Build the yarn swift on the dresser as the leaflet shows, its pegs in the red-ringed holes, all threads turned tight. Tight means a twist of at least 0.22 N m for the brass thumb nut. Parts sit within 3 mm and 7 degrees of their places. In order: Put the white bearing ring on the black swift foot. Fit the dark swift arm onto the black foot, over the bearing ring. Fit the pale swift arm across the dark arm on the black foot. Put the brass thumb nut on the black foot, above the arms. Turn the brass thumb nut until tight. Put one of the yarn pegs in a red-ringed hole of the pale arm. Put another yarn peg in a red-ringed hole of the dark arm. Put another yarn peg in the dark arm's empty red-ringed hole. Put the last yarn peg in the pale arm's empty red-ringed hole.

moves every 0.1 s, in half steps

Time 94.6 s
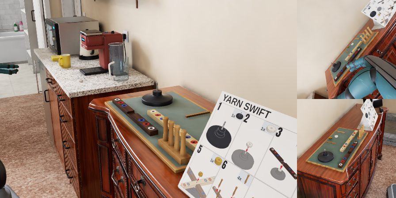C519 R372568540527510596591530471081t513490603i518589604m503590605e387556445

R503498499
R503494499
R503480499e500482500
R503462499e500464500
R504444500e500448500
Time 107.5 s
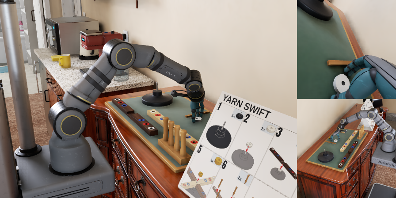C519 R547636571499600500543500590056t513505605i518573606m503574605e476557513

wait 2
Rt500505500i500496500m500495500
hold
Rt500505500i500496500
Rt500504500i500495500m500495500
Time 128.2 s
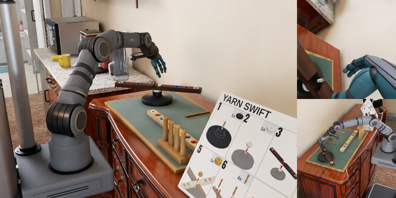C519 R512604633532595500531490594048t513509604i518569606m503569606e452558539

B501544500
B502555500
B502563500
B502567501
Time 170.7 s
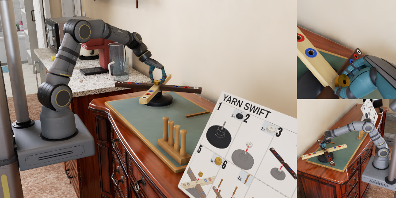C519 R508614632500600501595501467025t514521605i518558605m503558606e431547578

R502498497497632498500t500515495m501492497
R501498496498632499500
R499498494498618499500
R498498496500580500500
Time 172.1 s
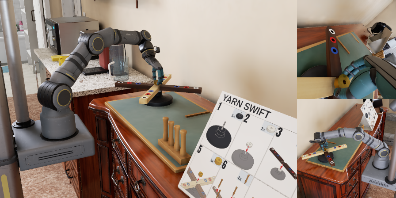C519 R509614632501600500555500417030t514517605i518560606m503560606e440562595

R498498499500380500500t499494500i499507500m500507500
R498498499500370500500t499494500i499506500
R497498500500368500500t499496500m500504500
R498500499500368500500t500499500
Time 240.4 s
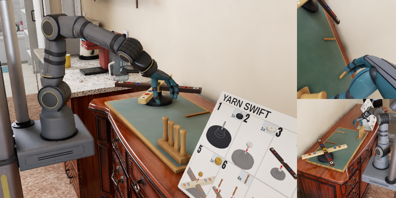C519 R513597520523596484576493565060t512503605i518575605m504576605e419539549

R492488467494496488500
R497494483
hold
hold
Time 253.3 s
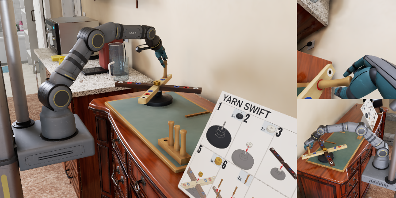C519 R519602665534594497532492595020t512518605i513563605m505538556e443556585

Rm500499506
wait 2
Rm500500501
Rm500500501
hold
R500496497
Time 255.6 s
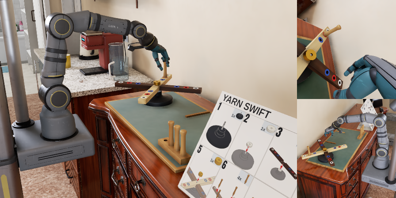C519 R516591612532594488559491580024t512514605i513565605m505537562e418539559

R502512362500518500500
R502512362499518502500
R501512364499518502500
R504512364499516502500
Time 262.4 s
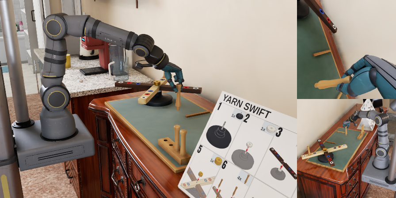C519 R527598554528594481576491565003t513528605i514551606m506537554e420539554

R529484633500484500500
R529486636502482501500
R529484636502482501500
R530486634500482500500
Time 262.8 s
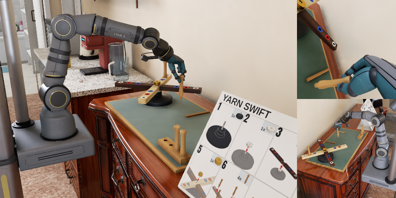C519 R532595577529594484569492572003t513528605i514551606m506537554e424540558

R529484633500484500500
R529486633500484500500e541520552
R529484633500484500500
R530484634501484498500
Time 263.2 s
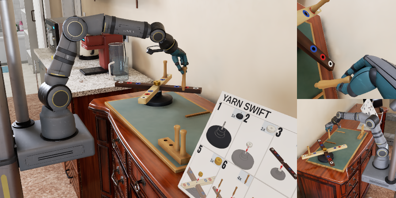C519 R537593600530594486562492578003t513528605i514551606m506537554e431543566

R528488627501484498500
R526498616501486498500
R521510590500488500500
R513524557
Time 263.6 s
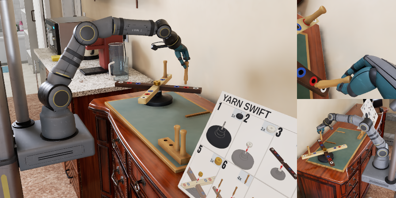C519 R541593619531594488555492583003t513528605i514551606m506537554e439549575

R505526526
hold
hold
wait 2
Rt502510497m500501499
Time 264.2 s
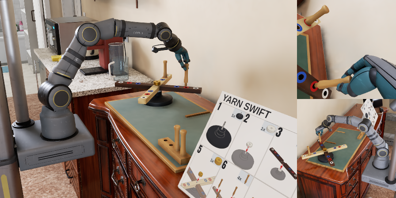C519 R541596621531594489555492583003t513528605i514551606m506537554e441551576

hold
hold
R501498496
hold
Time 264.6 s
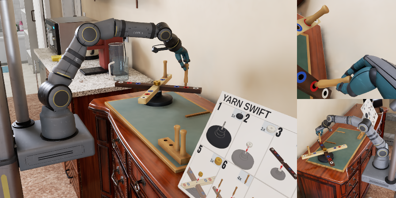C519 R541596621531594489555492583004t514528605i514551606m506538553e441550576

hold
hold
R501502498498500499500
R501504498498500496500
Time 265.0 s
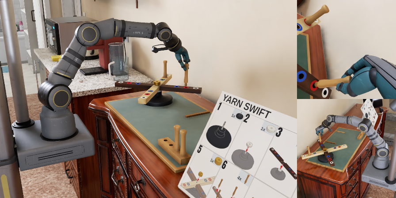C519 R541596621532594488555492583004t514528605i514551606m506538553e441550576

R501506498
R501506498
R501508498
R501510498
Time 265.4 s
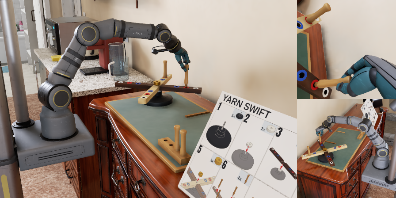C519 R541597621533594488554492584004t514528605i514551606m506538553e440550576

R501508498
hold
hold
hold
R500508497
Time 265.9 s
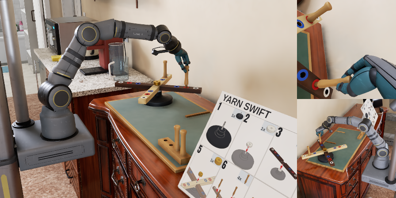C519 R541598620533594488554492583004t514528605i514551606m506538553e440550576

R500516497
R501520498
R500520500
R500514500
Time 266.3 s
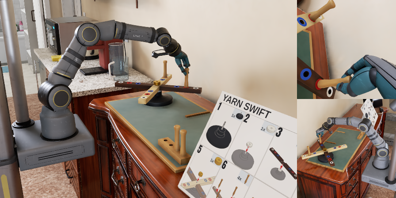C519 R541601620533594488554492584004t514528605i514551606m506538553e441550576

hold
hold
hold
Rt500505499i500495499
Rt500499500i500499500
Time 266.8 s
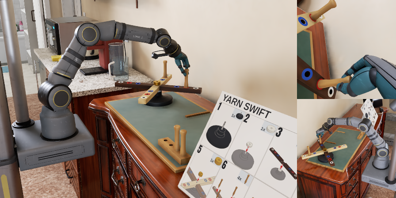C519 R541602621533594488554492584004t514528605i513552606m506538553e441550576

Ri500501500
Rt500498500i500501500
Rt500498500i500502500
Rt500497500i500503500
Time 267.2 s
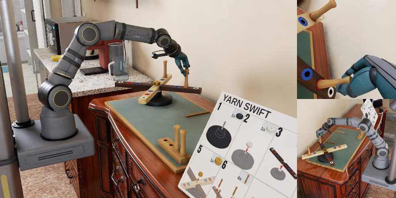C519 R541602620533594488554492584008t513526605i513554606m506538553e441550576

Rt500492499i500508499m500498503
Rt500488499i500512499m500499503
Ri500509499m500500505
Rt499494500m500500505
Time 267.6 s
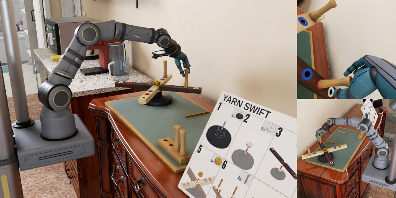C519 R541602620533594488554492584023t513515604i513564605m506537557e441550576

Rm500500505
Rm500500504
Rm500500503
hold
R498490499
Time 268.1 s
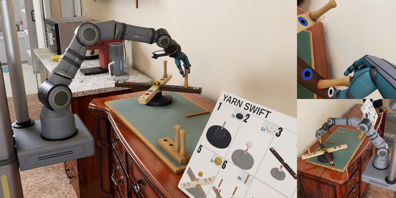C519 R541602620533594488554492584024t513514605i513565605m506537562e441550576

R492472501
R488452503500502500500
R486436505500506500500
R487436483500510500500
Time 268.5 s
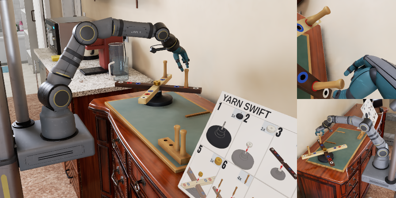C519 R539594621533594487556492583024t513514605i513565605m506537562e439549576

R486444445500518500500
R484466404502520501500
R483488378502522501500
R481506367502520501500
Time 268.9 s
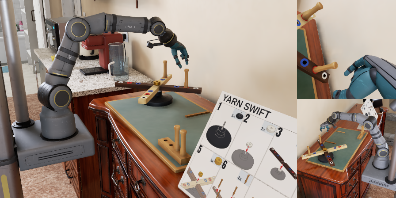C519 R536588606531594484565491576024t513514605i513565605m506537562e433545571

R481514364500518500500
R481516364500518500500
R481516364500518500500
R482516363499518502500
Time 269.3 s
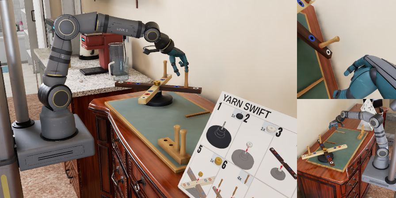C519 R533591583530594482572490568024t513514605i513565605m506537562e426541562

R482516363499518502500
R482516363499518502500
R481516364500518500500
R481514364500516500500
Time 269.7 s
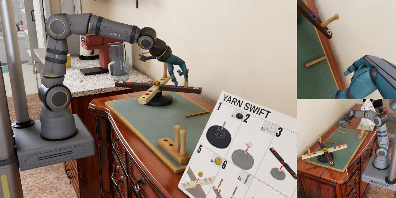C519 R529594559527594479579491560024t513514605i513565605m506537562e421539556

R481514364500516500500
R484516364500518500500
R483516365502518501500
R483516365502518501500
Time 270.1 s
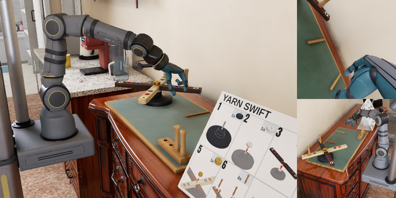C519 R526596536525594477585490552024t513514605i513565605m506537562e420539553

R481516364500518500500
R482516363500518500500
R482516363500518500500
R483518371500516500500
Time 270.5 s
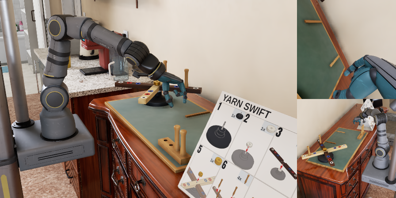C519 R523599513523594475590490543024t513514605i513565605m506537562e424540552

R485522382500516500500e551516495
R489526410500512500500
R493532442
R497528473
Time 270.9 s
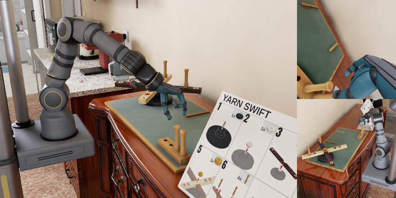C519 R521604498521594474592490537024t513514605i513565605m506537562e432542551

R498520489
R500508497
hold
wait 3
R503500502
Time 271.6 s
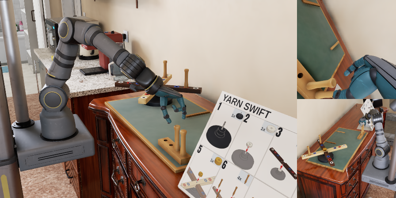C519 R520606498521594473592490537024t513514605i513565605m506537562e433543550

R502500504
hold
hold
hold
hold
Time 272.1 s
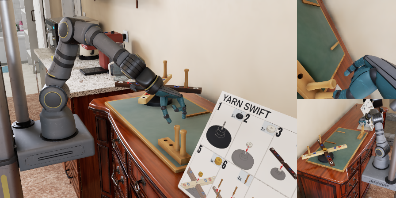C519 R521606498521594473592490537024t513514605i513565605m506537562e433543550

R503516500500502500500
R503534500
R503550500499502502500
R503552500
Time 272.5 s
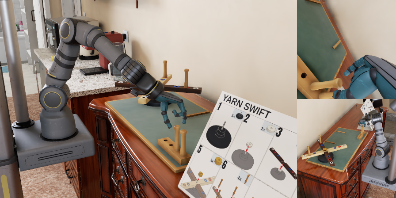C519 R521611498521594473593490537024t513514605i513565605m506537562e435543550

R503544500
R502534501
R500520500
hold
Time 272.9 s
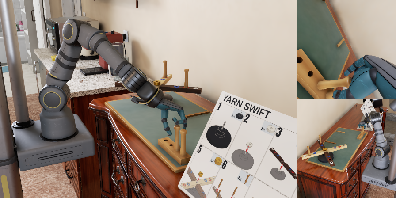C519 R521616498520594473593491536024t513514605i513565605m506537562e437544550

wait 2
Rt500503500i499498501
Rt500505500i499496501
Rt500505500
Rt500505500i500494500
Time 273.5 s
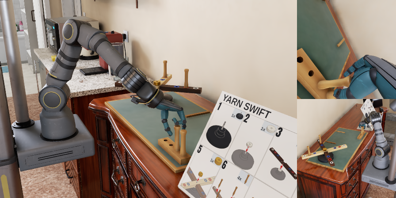C519 R521617498520594473593491536019t513517605i512562606m506537562e437544550

Rt500505500i500492500
Ri500492500
Rt500505500i501493500
Rt500505500i501492500
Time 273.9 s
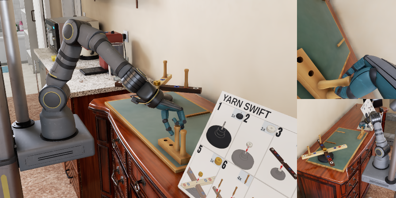C519 R521617498520594473593491536011t513522605i513554606m506537562e437544550

Rt500505500i501492500
Rt500505500i501492500
Rt500502499i500495498
Rt501507498i501492497m500500499
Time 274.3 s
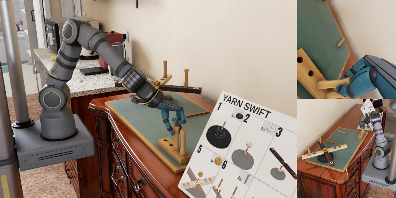C519 R521617498520594473593491536006t512524605i513548607m506537562e437544550

R502498501t501510497i501491496m500500497
R502482501t502510498i501496498
R502462501t501507498i500499498m500500497
R500438500m500500497
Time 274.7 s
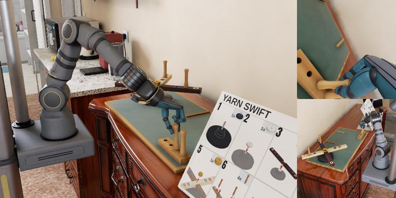C519 R521614498520594473593491536006t512522605i513546606m506537559e436544550

R499422504500498500500t501508498
R494412525
R485412551500496500500
R474432585500496500500
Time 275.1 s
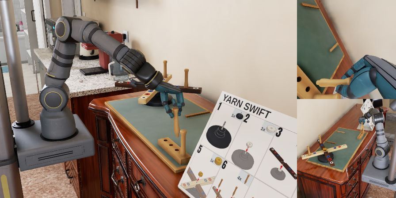C519 R520601501521594473592491537005t513525604i513549605m506537557e429541551

R466456607500494500500
R462478621500494500500t501506499i501494499
R462490626t501507498i501493498
R461494627500496500500i501492498m500500499
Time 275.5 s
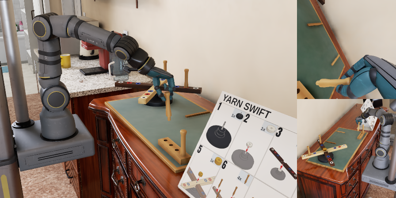C519 R515595518522594473591490540005t513525604i513549606m506537557e409538548

R461494627499496502500t501508498i501491497m500500498
R461494627500496503500t501509498
R461494627500496503500m500500498
R461496627502496501500m500500498
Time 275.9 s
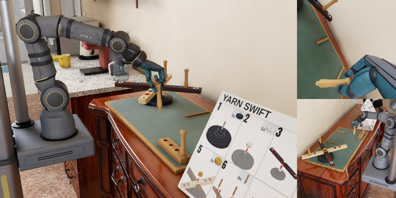C519 R507594542522594473590491542005t513525604i513548606m506537555e397540548

R461496627500496500500
R461496627502496501500
R462494629502496501500
R462494629502496501500
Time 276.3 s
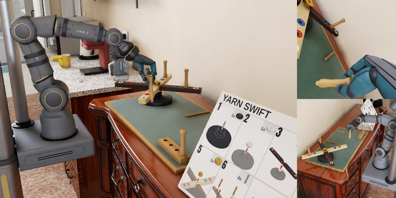C519 R500593564522594474589491544005t513525604i513548606m506537554e390541551

R462496629502496501500
R461496627502496501500
R461496627502494501500
R461494627
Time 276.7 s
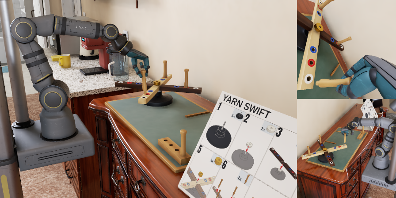C519 R493592586523594474588491546005t513525604i513548606m506537554e388542554

R461494627502494501500
R461496627
R461496627500496500500
R463496627500496500500
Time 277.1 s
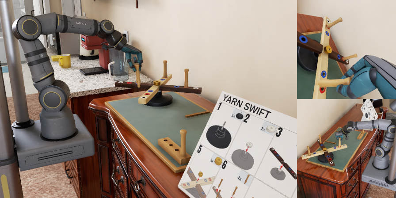C519 R486591607523594475587491548005t513525604i513548606m506537554e391541558

R463494627
R463496627500494503500
R462500626
R463506614500494503500
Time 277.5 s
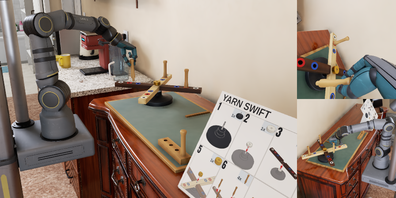C519 R480591626523594474586492550005t513525604i513548606m506537554e402539562

R468508601503496500500e662506500
R479518569e635514503
R490524540
R498524516
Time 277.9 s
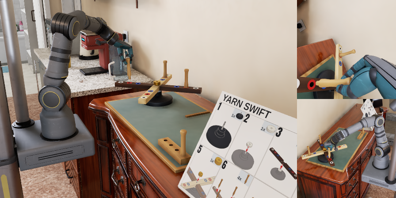C519 R475594643524594476585492552005t513525604i513548606m506537554e425540562

hold
hold
hold
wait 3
R502498497
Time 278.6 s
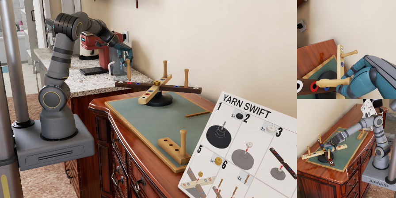C519 R475595644524594476585492552005t513525604i513548606m506537554e426541563

hold
hold
R502500497
hold
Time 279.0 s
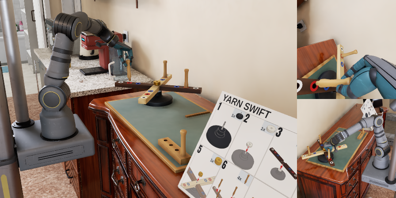C519 R475595643524594476585492552005t513525604i513548606m506537554e426541563

hold
R501500498496500505500
R503504500492500507500
R504506501491500508500
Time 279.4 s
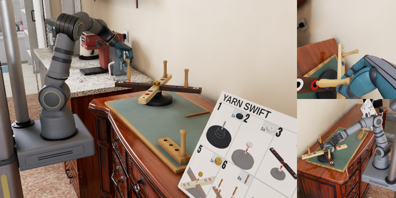C519 R475596643522594473585495552005t513525604i513548606m506537554e427541563

R506508499490500507500
hold
hold
hold
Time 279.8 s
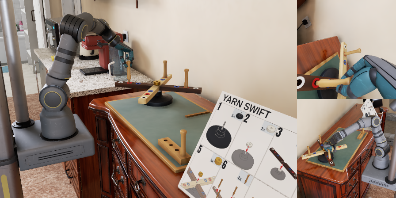C519 R475597643519593470585499552005t513525604i513548606m506537554e431542564

hold
R501504498
R501508498
hold
hold
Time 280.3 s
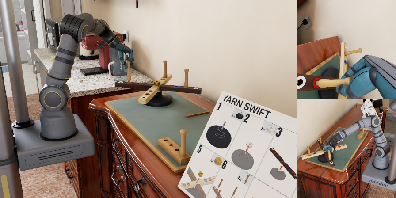C519 R475598643519593470585499552005t513525604i513548606m506537554e431542565

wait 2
R501508498
R501516498
R501522498
R503520500
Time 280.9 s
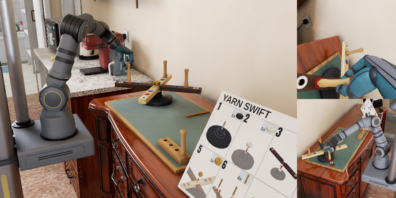C519 R475600643519593470585499552005t513525604i513548606m506537554e431543565

R503514500
hold
hold
hold
Rt502507498i501494498m500501499
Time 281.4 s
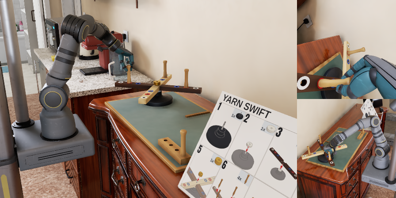C519 R475602643519593470585499552005t513525604i513548606m506537554e432543565

Rt500502499i500498499m500500499
Rt500499500i500501500m500499500
Rt500499500i500501500m500499501
Rt500498500i500502500
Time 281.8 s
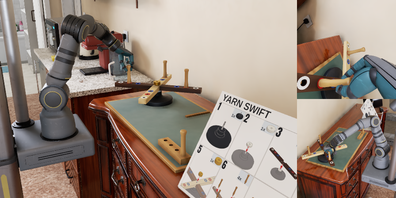C519 R475602643519593470585499552007t513524604i513550606m506537553e432543565

Rt500498500i500502500
Rt500494500i499507500m500500501
Rt500490500i499512500m500500503
Rt500490500i500513500
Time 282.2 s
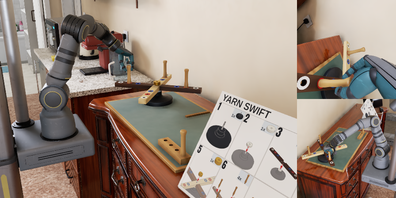C519 R475602643519593470585499552015t513519605i513556606m506536555e432543565

Rt500495500m499500506
Rm499500505
Rm500500505
Rm500500503
